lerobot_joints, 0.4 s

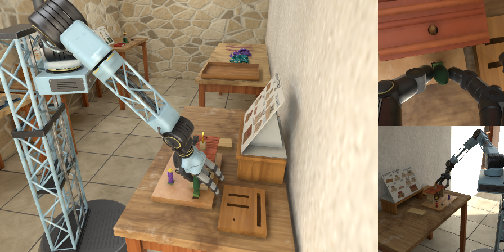R joints 74 70 38 93 -25 33 -3, 600 -428 116, 25 31 -92, 85 -52 5, 19, tips 0 -23 175, 30 95 176, 0 20 177, -30 94 176. Torso joints 749. Camera 485 -1308 789, 9 89 -45, 99 -11 -2
{"j1.pos": 74.1, "j2.pos": 70.3, "j3.pos": 38.2, "j4.pos": 92.7, "j5.pos": -25.4, "j6.pos": 32.9, "j7.pos": -3.2, "grip.pos": 13, "thumb_x.pos": 0.0, "thumb_y.pos": -22.9, "thumb_z.pos": 175.4, "index_x.pos": 30.3, "index_y.pos": 94.8, "index_z.pos": 175.9, "middle_x.pos": 0.0, "middle_y.pos": 19.8, "middle_z.pos": 177.5, "ring_x.pos": -30.3, "ring_y.pos": 94.2, "ring_z.pos": 175.9, "t1.pos": 748.8}

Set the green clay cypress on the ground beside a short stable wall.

{"j1.pos": 73.9, "j2.pos": 70.5, "j3.pos": 38.1, "j4.pos": 92.6, "j5.pos": -25.4, "j6.pos": 32.7, "j7.pos": -3.2, "grip.pos": 3, "thumb_x.pos": 0.0, "thumb_y.pos": -14.4, "thumb_z.pos": 172.8, "index_x.pos": 30.3, "index_y.pos": 95.0, "index_z.pos": 175.5, "middle_x.pos": 0.0, "middle_y.pos": 6.6, "middle_z.pos": 172.9, "ring_x.pos": -30.3, "ring_y.pos": 94.3, "ring_z.pos": 175.9, "t1.pos": 748.7}
